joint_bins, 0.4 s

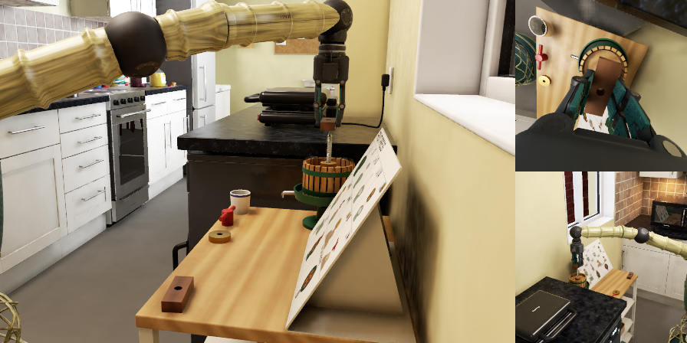R joints 113 -11 66 30 -55 -97 -42, 937 170 272, -1 0 -100, 98 -19 0, 33. Torso joints 422. Camera 760 -982 400, 1 98 -22, 100 0 1

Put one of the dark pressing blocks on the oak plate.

127 125 127 122 128 127 126 56 128
